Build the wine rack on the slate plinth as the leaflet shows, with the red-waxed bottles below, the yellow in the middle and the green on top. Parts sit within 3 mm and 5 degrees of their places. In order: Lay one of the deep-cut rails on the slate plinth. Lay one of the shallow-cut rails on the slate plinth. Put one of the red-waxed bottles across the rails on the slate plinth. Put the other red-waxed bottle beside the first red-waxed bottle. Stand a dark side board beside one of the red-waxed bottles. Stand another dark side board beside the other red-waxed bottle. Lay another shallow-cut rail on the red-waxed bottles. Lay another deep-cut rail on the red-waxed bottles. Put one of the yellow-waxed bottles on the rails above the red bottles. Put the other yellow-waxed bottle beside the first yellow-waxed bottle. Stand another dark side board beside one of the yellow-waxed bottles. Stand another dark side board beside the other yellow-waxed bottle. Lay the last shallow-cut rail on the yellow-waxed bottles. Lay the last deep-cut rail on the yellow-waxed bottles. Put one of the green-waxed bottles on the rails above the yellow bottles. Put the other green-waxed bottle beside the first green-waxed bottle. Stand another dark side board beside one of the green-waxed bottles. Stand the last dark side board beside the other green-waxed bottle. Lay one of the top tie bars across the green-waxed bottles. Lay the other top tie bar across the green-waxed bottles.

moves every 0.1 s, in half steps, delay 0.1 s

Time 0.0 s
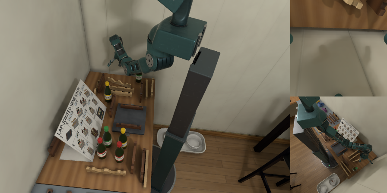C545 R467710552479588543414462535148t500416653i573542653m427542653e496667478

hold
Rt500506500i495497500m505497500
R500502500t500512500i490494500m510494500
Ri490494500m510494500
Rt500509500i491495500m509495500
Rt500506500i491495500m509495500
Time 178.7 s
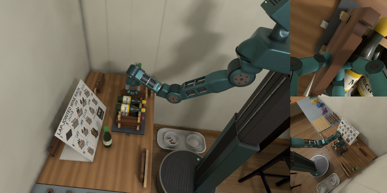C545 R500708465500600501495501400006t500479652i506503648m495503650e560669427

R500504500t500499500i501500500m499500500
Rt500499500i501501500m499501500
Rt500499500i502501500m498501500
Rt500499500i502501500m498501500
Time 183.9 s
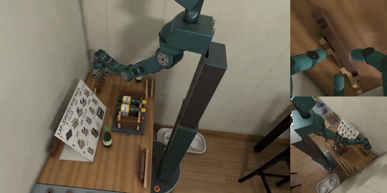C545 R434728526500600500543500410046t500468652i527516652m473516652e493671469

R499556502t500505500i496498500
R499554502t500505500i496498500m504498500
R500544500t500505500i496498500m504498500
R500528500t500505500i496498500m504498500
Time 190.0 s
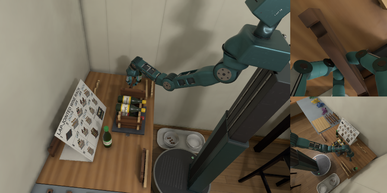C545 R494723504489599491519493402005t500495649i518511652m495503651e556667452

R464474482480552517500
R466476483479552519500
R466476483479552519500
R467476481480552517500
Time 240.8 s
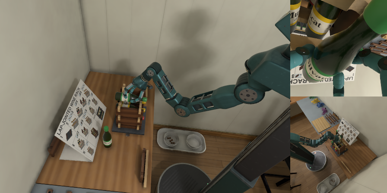C545 R496690433447577464503459409047t500452652i521512649m481511649e573677410

R500508500i483474485m505478493
R500510500i483474485m505478493
R501510498i483474485m505478493
R503510499i483474485m505478493
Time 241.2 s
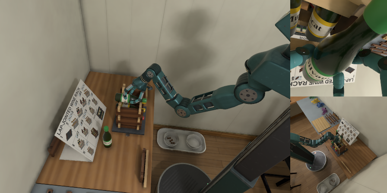C545 R495693433447577464503459409047t500452652i521512649m481511649e574678409

R503508499i483474485m505478493
Ri483474485m505478493
Ri483474485m505478493
R500500500501498498500i483474485m505478493
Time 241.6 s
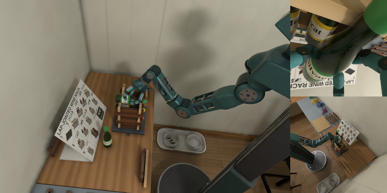C545 R496694433447577464503459409047t500452652i521512649m481511649e574678409

Ri483474485m505478493
R500500500500500500500i483474485m505478493
R501502498t500532491i487481491m507488496
Rt500510499i496494498m501496499
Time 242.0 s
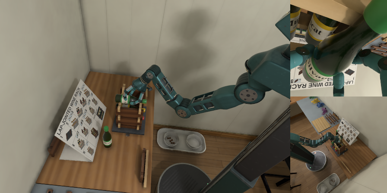C545 R496694433448577464503459409047t500452652i521512649m481511649e574678409

Rt500499500i501500500m499500500
Rt500499500i501501500m499501500
Rt500499500i501501500m498501500
Rt500499500i502501500m497502500
Rt500495500i508505501m490506502
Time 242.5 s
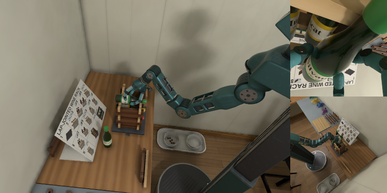C545 R496694433448577464503459409052t500448652i524514650m479512649e574678409

R501498503t500488500i522513502m479512503
R502490505t500486500i524514502m476514503
R504474509t500493500i518510501m481511502
R506454505497502501500t500499500
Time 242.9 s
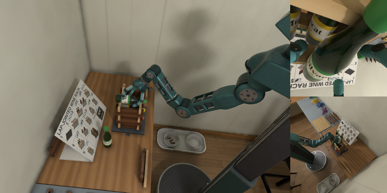C545 R496692434448577464503459409095t500435652i546526652m456525652e574677410

R508434497492506507500t500504500
R506422487485512512500t500505500m498501500
R501434471472522520500t500505500
R493454456463528524500t500505500
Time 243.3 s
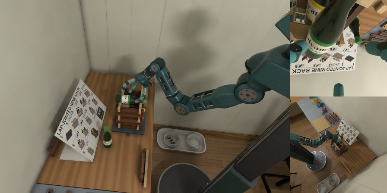C545 R497678431438568461499450414097t500440652i548528652m452528652e572675412

R490474448458530521500
R488486447457530519500
R489500450454532515500
R493510452452532512500
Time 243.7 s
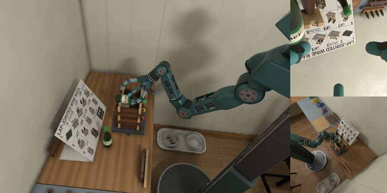C545 R494674420421546460490425435095t500444652i548528652m452528652e578681408

R494516454451530509500
R493522456452528507500
R494528459451528504500
R496534460449528503500
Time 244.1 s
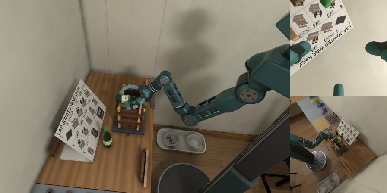C545 R492678411410528465483407468095t500444652i548528652m452528652e586687401

R497536461449528503500
R498540463449528503500
R496540467450526502500
R497544470450526502500
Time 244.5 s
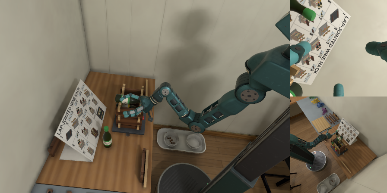C545 R492685403404515476483402508095t500444652i548528652m452528652e596692394

R497546470447526503500
R498550472447524503500
R497550474447522503500
R498552477449522503500
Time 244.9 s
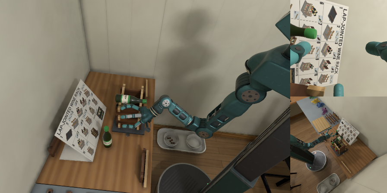C545 R491696397401506492490414551095t500444652i548528652m452528652e605695388

R497552479449524503500
R496552480448522501500
R495552479447522503500
R494554481447522503500
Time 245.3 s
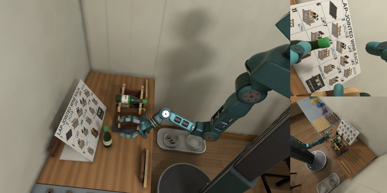C545 R490707393400504507503440580095t500444652i548528652m452528652e611696385

R494554481448524501500
R493552483449524499500
R490552484449524499500
R487552487451524500500
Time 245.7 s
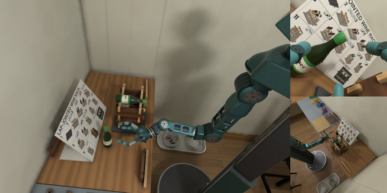C545 R488718390403509520516469594095t500444652i548528652m452528652e612696384

R483550489454522497500
R481548493460520495500
R479538498470516496500
R481528502481510497500
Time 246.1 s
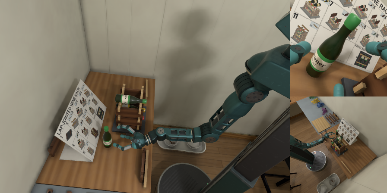C545 R485728389407519531530496595095t500444652i548528652m452528652e606695383

R488514501
R497504501496502498500
R500498500498500499500
hold
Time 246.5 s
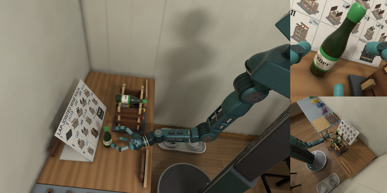C545 R483730389407521531532500595095t500444652i548528652m452528652e604695383

R500500500
R497502501t500503500i498499500m502499500
R484510505t500504500i494497500m505497500
R468520511501500503500t500512499i484491498m516491498
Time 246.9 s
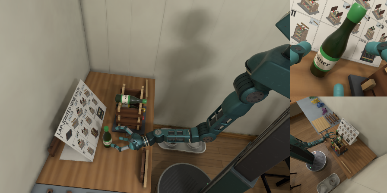C545 R482730390407521531532500595091t500446652i546527652m453527652e602694384

R458526512t500504500i495497500m504497500
R455530513t500499500i503502501m497502500
R457528514
R465522512
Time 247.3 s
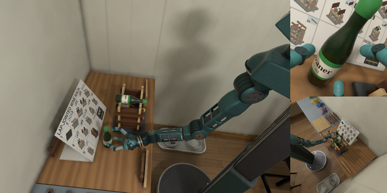C545 R473736393407520532532500595085t500449652i543525653m456525652e588690386

R478514509
R487508504
R494504504
hold
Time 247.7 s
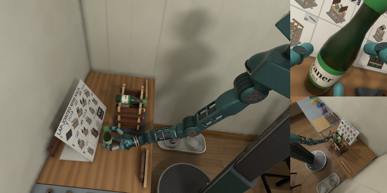C545 R469738394407520531532500595088t500448652i545526653m454526652e581687387

hold
Rt500501500m501500500
Rt500505500i496498500m504497500
hold
Rt500505500i496498500m504497500
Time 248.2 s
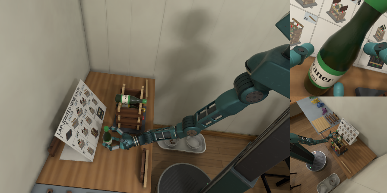C545 R469738394407520531532500595081t500452652i543525653m458524652e581687387

Rt500505500i496497500m504498500
Rt500505500i496497500m504498500
Rt500505500i496497500m504498500
Rt500505500i495497500m504498500
